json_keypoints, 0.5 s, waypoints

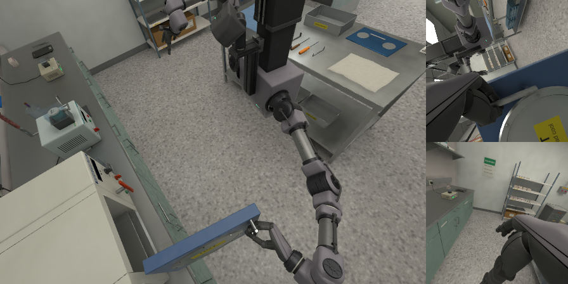R 383 -470 1333, 38 -13 -92, -9 -99 10, 96, tips 15 -12 123, 26 105 124, 5 106 125, -16 106 122, -40 102 103. L 445 578 1196, 80 -54 -27, 54 84 -7, 0, tips 14 -44 122, 21 -51 124, 5 -49 124, -11 -47 122, -29 -52 109. Base. Camera 517 642 1925, -13 -53 -84, -90 41 -12
{"right": {"points": [337.2, -454.0, 1442.6, 388.0, -412.2, 1326.7, 377.8, -527.1, 1338.8], "thumb": [15.0, -12.0, 123.1], "index": [25.9, 105.4, 124.4], "middle": [5.0, 106.3, 125.3], "ring": [-16.1, 106.2, 121.7], "little": [-39.7, 102.0, 103.2]}, "left": {"points": [349.1, 642.6, 1228.8, 450.1, 586.3, 1195.2, 439.3, 569.6, 1196.7], "thumb": [13.9, -44.2, 122.3], "index": [20.8, -50.8, 124.3], "middle": [5.0, -49.1, 123.8], "ring": [-10.7, -46.7, 121.8], "little": [-29.1, -51.8, 109.2]}, "base": [0.0, 0.0, 0.000]}

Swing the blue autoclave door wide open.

{"right": {"points": [337.0, -454.0, 1442.5, 387.7, -412.2, 1326.5, 377.5, -527.1, 1338.7]}, "left": {"points": [349.1, 645.2, 1226.8, 452.2, 592.9, 1191.9, 438.0, 570.2, 1194.1], "thumb": [14.8, -30.2, 124.3], "index": [21.7, -63.7, 126.2], "middle": [5.0, -66.1, 125.8], "ring": [-12.7, -72.8, 123.8], "little": [-33.1, -72.1, 111.4]}, "base": [-0.1, 0.0, 0.000]}
